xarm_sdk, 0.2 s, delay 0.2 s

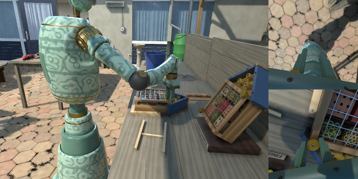R 457 -377 110, -1 0 -100, 9 100 0, 28. L 343 330 162, 0 -1 -100, 54 -84 1, 29. Base. Camera -208 -1124 514, 47 82 -34, 87 -49 1
right.set_servo_cartesian([457.4, -377.3, 109.7, -179.9, -0.3, 174.7])
right.set_gripper_position(218)
left.set_servo_cartesian([343.2, 330.0, 161.6, 179.7, 0.3, 32.4])
left.set_gripper_position(226)
base.move(0.0, 0.0, 0.0)

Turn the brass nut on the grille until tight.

right.set_servo_cartesian([457.7, -377.3, 109.4, -179.7, 0.0, 125.5])
right.set_gripper_position(158)
left.set_servo_cartesian([343.3, 330.0, 161.5, 179.7, 0.3, 32.4])
base.move(0.1, 0.1, 0.0)
